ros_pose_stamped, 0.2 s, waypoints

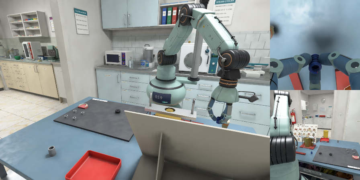R 449 341 951, 1 -1 -100, 77 -63 1, 14, tips 0 -15 146, 13 7 146, -13 8 146. Base. Camera 1071 222 1262, -86 -39 -32, -41 91 0
pose: {position: {x: 0.4491, y: 0.3409, z: 0.9510}, orientation: {x: 0.904, y: 0.428, z: 0.002, w: 0.004}}
gripper: {position: 0.0142}
thumb: {thumb_x: 0.0000, thumb_y: -0.0146, thumb_z: 0.1461}
index: {index_x: 0.0131, index_y: 0.0075, index_z: 0.1460}
middle: {middle_x: -0.0134, middle_y: 0.0079, middle_z: 0.1463}
base: {forward: 0.0000, left: 0.0000, turn_left: 0.000}

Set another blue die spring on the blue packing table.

pose: {position: {x: 0.4452, y: 0.3449, z: 0.9116}, orientation: {x: 0.895, y: 0.446, z: 0.004, w: -0.001}}
gripper: {position: 0.0003}
thumb: {thumb_x: 0.0000, thumb_y: -0.0094, thumb_z: 0.1439}
index: {index_x: 0.0068, index_y: 0.0045, index_z: 0.1430}
middle: {middle_x: -0.0060, middle_y: 0.0029, middle_z: 0.1424}
base: {forward: 0.0001, left: 0.0000, turn_left: 0.000}
